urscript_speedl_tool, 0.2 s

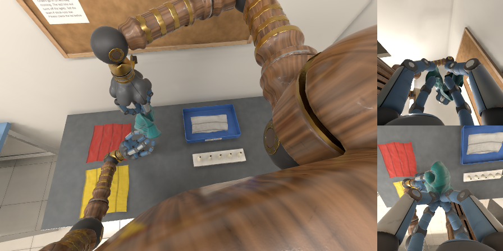R -186 552 339, 0 100 -1, 72 -1 -70, 5, tips 0 -13 176, 12 0 175, 2 11 175, -11 -3 175. L -201 782 303, 83 -50 26, 12 61 78, 36, tips 0 28 179, 28 0 179, 0 -28 179, -28 0 179. Base. Head -28 64. Camera 1861, 0 90 43, 100 0 0

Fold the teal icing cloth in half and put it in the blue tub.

speedl(in_tool([0.000, 0.000, 0.000, 0.00, 0.00, 0.00]), a=5) # right
rq_move(255) # right
set_thumb([0.000, 0.000, 0.000]) # right
set_index([0.000, 0.000, 0.000]) # right
set_middle([0.000, 0.000, 0.000]) # right
set_ring([0.000, 0.000, 0.000]) # right
speedl(in_tool([-0.013, -0.014, 0.018, 0.00, 0.00, 0.00]), a=5) # left
rq_move(208) # left
set_thumb([0.000, 0.000, 0.000]) # left
set_index([0.000, 0.000, 0.000]) # left
set_middle([0.000, 0.000, 0.000]) # left
set_ring([0.000, 0.000, 0.000]) # left
set_base([0.000, 0.000, 0.00])
set_head([0.00, 0.00])
